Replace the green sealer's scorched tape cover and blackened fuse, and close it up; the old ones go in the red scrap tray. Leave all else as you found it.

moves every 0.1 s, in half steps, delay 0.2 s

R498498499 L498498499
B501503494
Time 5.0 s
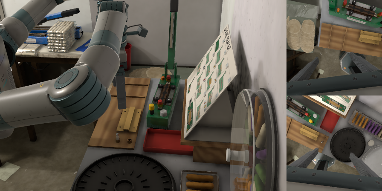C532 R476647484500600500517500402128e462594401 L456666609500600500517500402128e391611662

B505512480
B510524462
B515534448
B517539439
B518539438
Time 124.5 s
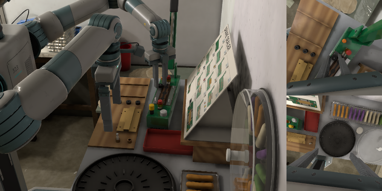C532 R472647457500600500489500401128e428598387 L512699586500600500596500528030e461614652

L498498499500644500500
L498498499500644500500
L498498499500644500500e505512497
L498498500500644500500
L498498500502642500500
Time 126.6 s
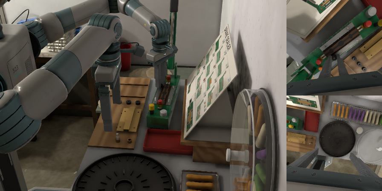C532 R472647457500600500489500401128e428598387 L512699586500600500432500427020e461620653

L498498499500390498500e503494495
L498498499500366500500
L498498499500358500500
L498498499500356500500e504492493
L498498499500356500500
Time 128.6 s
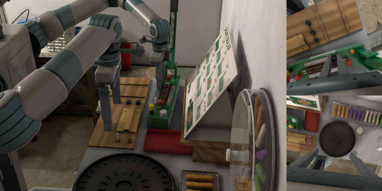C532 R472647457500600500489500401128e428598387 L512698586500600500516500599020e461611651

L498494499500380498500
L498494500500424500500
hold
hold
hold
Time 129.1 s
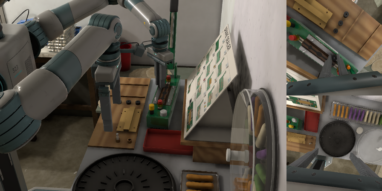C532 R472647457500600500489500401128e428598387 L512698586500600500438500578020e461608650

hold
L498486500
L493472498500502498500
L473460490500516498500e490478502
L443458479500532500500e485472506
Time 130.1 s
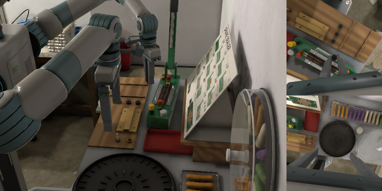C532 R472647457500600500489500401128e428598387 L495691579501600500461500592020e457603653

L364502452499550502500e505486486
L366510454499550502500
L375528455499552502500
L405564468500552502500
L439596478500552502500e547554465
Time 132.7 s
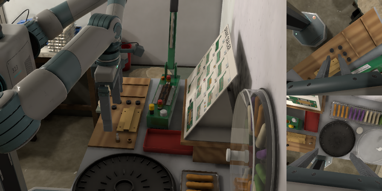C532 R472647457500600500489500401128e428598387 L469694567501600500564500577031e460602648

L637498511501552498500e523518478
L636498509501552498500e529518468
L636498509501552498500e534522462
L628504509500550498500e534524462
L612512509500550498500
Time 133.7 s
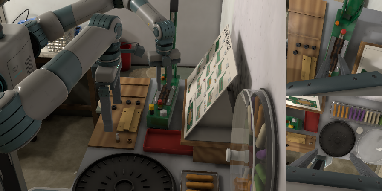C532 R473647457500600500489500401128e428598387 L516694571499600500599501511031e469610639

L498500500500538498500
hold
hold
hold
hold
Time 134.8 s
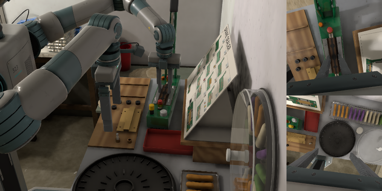C532 R472647457500600500489500401128e428598387 L516699571500600500598500478031e469613640

hold
hold
L498498500500500500497
hold
L498498500500500500497
hold
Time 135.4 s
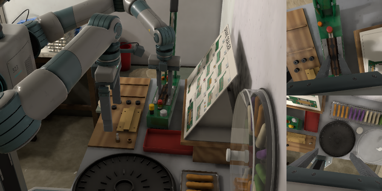C532 R472647457500600500489500401128e428598387 L516700571500600500598500478028e469614640

L498498500500502500497
hold
L498498500500500500497
hold
hold
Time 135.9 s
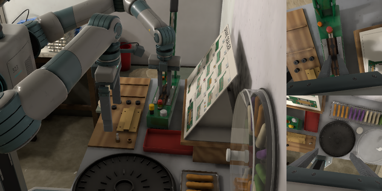C532 R472647457500600500489500401128e428598387 L516700571500600500597500478022e469614640

hold
L498496500
L498490500
L498476500
L498456500
L490440502
L478428510
L461434518500508500500
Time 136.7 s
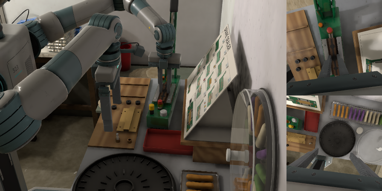C532 R472647457500600500489500401128e428598387 L516695571500600500598500478022e469611640

L443454529500522500500
L433476536500536500500e464490546
L425492540500544500500
L425496540500546502500
L425498540500546502500
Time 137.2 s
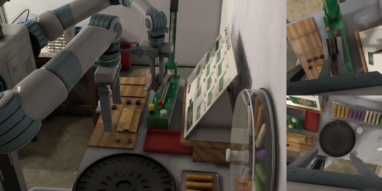C532 R472647457500600500489500401128e428598387 L506686576501600500593499462022e461607649

L426498544500546502500
L429498547500546500500
L432498550500546500500
L436498556500546502500e447510553
L443496560500546502500
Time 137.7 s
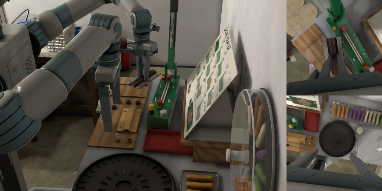C532 R472647457500600500489500401128e428598387 L491686586501600500575499434022e452610661

L448496565500546502500
L456498571500546500500
L465498575502546500500
L475500579502546500500
L479500580502546501500
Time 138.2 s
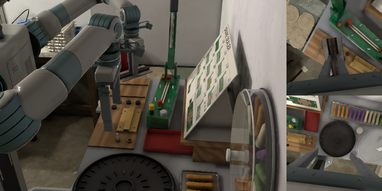C532 R472647457500600500489500401128e428598387 L481686599501600499549499413022e438615673

L483508579500546502500
L486520574500546502500
L487538563500548500500
L491554548502548500500
L493568531502546500500e482522511
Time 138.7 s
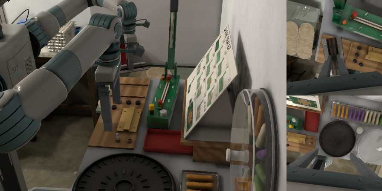C532 R472647457500600500489500401128e428598387 L478689615500600499517499402022e425622682

L496574516502546500500
L496576507502538500500
L496572501500524500500
L496558499
L498534499
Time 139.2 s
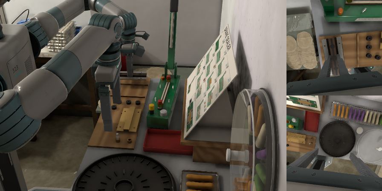C532 R472647457500600500489500401128e428598387 L477705619500600500488500401022e422627683

hold
hold
hold
L498500500488500501500
L498502500476500504500
L499506502466500505500
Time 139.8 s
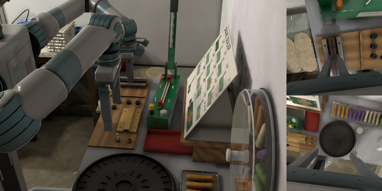C532 R472647457500600500489500401128e428598387 L477710619500600500487500401022e422628684

L499504502464500505500
L499498504460500504500
L501490504458500505500
L500486506454500506500
L500484506456500505500
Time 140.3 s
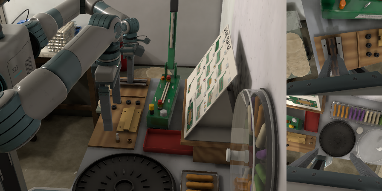C532 R472647457500600500489500401128e428598387 L477711620496597476487475404022e412633688

L501486504468500504500
L500490500
L497494488
L494496477
L494498467
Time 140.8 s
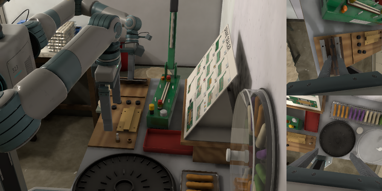C532 R472647457500600500489500401128e428598387 L478709621493588453488453413022e407634689

L493496465
L494496475
L496496484
L497498495
hold
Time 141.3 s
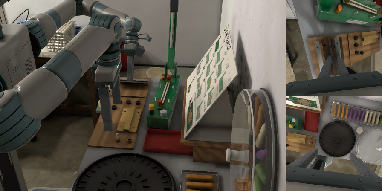C532 R472647457500600500489500401128e429598387 L477708615493588454488453413022e409634689

hold
L498492500514500497500
L498488500528500495500
L499486496540500494500e540476486
L498488492542500494500e553470480
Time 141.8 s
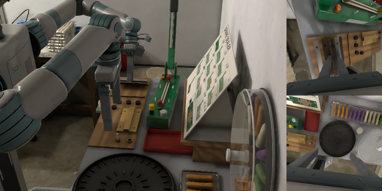C532 R472647457500600500489500401128e428598387 L477708615494591459487458410022e410634689

L499492490544500493500e564472475
L497498488544500493500e567470473
L497502488544500493500e576470466
L497504488542500495500e583472460
L498506492542500495500e586474455
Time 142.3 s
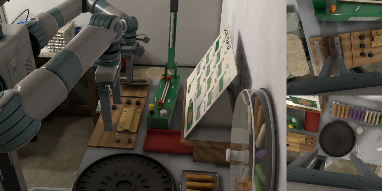C532 R472647457500600500489500401128e429598387 L477707614499599489486489402022e421628684

L499510494542500494500
L499514496538500494500
L499512494533500494500
L497506495536500495500
L496496493540500494500
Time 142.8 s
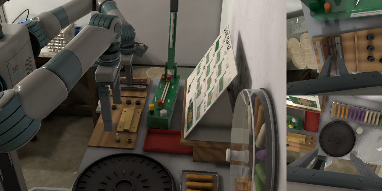C532 R472647457500600500489500401128e429598387 L477710613502598517487518402022e438624675

L496488493544500495500
L498484490542500494500e592476408
L498486492532500494500
L498490499
L499494511506500499500
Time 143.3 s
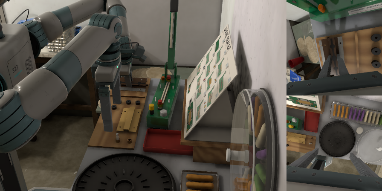C532 R473647457500600500489500401128e428598387 L477709611506589544488545411022e456620659

L500498525
L502500532
L503498534
L502498524
hold
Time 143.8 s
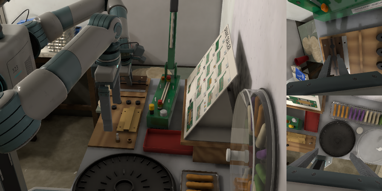C532 R472647457500600500489500401128e428598387 L477708616507588547488547413022e453620661

hold
hold
hold
L497464497494500501500
L498428492488500503500
L502394477484502502500
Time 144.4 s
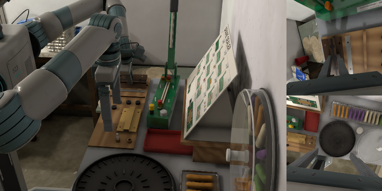C532 R472647457500600500489500401128e428598387 L477708617506589546488547412022e452620663

L505384455482502503500e482444503
L515404422482502503500e517442469
L526434390483500504500e550450438
L532466366483502504500e571462416
L535486355482502503500e577476406
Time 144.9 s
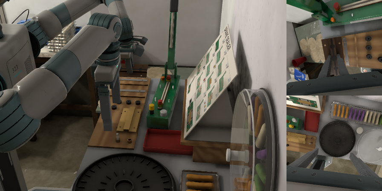C532 R472647457500600500489500401128e428598387 L480688606505594535486535407022e450609662

L533496353482502503500e575484405
L533500353480502503500e570492404
L533500353480502503500e565498407
L533500353480502503500e561504406
L535500355480502501500e556508403
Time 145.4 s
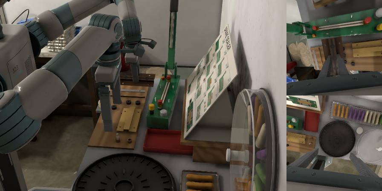C532 R472647457500600500489500401128e428598387 L487686576503597522484523404022e465605642

L535500355480502501500e551510402
L535500353480502501500e548512403
L533500353480502503500e543516402
L533500353480502501500e539518401
L535500355480500501500e536522398
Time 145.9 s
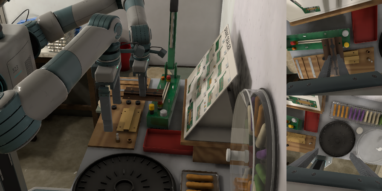C532 R472647457500600500489500401128e428598387 L495687546501600509483509402022e476606621

L536498357e532518389
L535504361492500500500e529520377
L532528376e525530378
L529558396e520542392
L532592432
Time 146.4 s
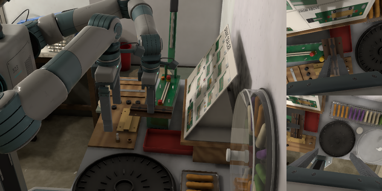C532 R472647457500600500489500401128e428598387 L503688516499600501483501402022e483610598

L538606463
L558592483
L570562490
L556530494
L532510498
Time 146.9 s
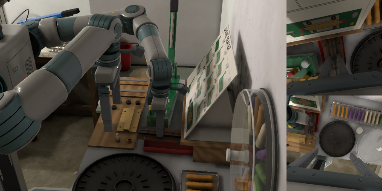C532 R472647457500600500489500401128e428598387 L512706506499600501482500402022e486622585

hold
L501498504
hold
hold
hold
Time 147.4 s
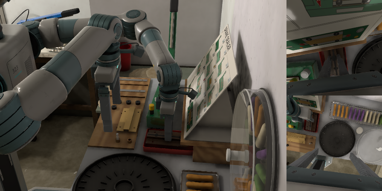C532 R472647457500600500489500401128e428598387 L517707505500600500482500402022e486624583

hold
L499498502
hold
L499498504
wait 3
L501510504
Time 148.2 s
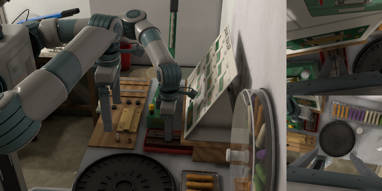C532 R472647457500600500489500401128e428598387 L517707506500600500482500402022e486624584

L502520508
L502530508
L501532506
L499528504
L499522502
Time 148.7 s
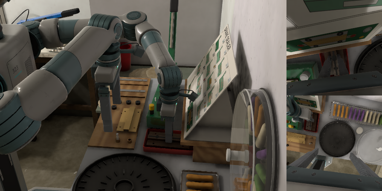C532 R472647457500600500489500401128e428598387 L517712506500600500482500402022e486626584

hold
hold
hold
L499500502500500500508
hold
hold
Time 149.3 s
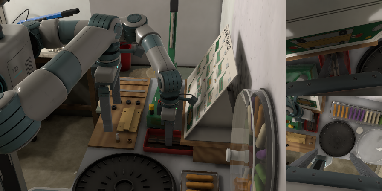C532 R472647457500600500489500401128e428598387 L517714506500600500482500402022e486628584

hold
L498492500
L498466500
L498438500500498500504
L497416503500484500500
L495410505500468500500
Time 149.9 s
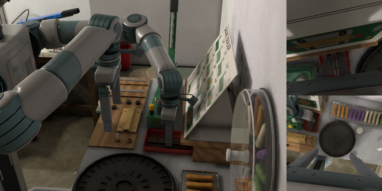C532 R472647457500600500489500401128e428598387 L517712506500600500482500402031e486626584

L490410511500456500500
L482416517498450500500e491442521
L469428531500450500500
L455444542500450500500
L443464554500450500500
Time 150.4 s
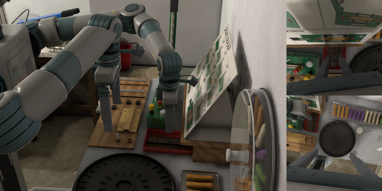C532 R472647457500600500489500401128e428598387 L516695508500600500507500400034e484614588

L437480559500448500500
L433490562500448500500
L433496562500450500500
L433498562500450500500
L434498564499450502500
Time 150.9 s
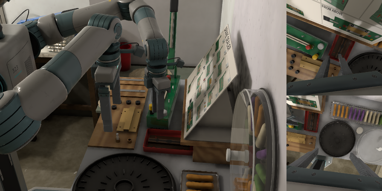C532 R472647457500600500489500401128e428598387 L504689519501600500543500410034e482607601

L432498565499450502500
L434498564499450502500e478480561
L431498563500450502500
L433500562500448502500
L435510560500448500500
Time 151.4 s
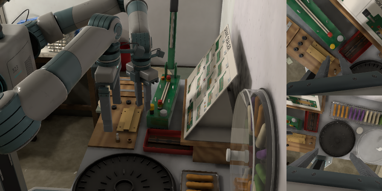C532 R472647457500600500489500401128e428598387 L491689531501600500572499431034e477603615

L442526554500448500500
L457548540500450502500
L473566525500450502500
L486578512500450502500e514538497
L493576506500452500500
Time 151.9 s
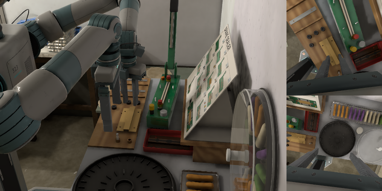C532 R472647457500600500489500401128e428598387 L479694542500600500592499461034e475604624

L496552501500466500500
L498526500
hold
hold
hold
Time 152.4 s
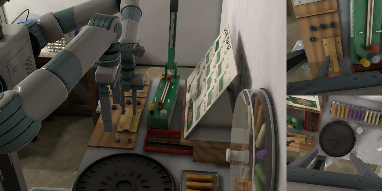C532 R472647457500600500489500401128e428598387 L478706543500600500599500486034e477609623

L498518500
L496534501
L496540501
L496528501
L498514500
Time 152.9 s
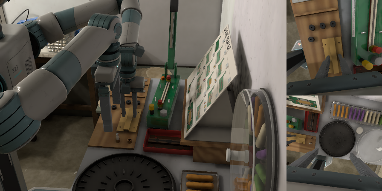C532 R472647457500600500489500401128e428598387 L478710543500600500599500486034e477612622

hold
hold
hold
L498498500500500500497
hold
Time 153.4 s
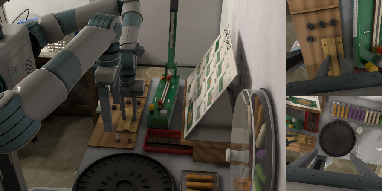C532 R472647457500600500489500401128e428598387 L478712543500600500599500486034e478613622

L499498502500500500497
hold
L499498502500500498497
hold
L498498500500500500497
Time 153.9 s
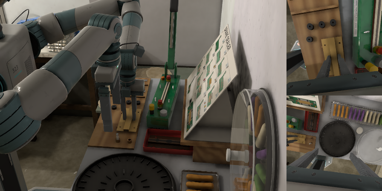C532 R472647457500600500489500401128e428598387 L478712543500600500599500486025e478613622

hold
L498500500500500500497
hold
L498498500
L498494500
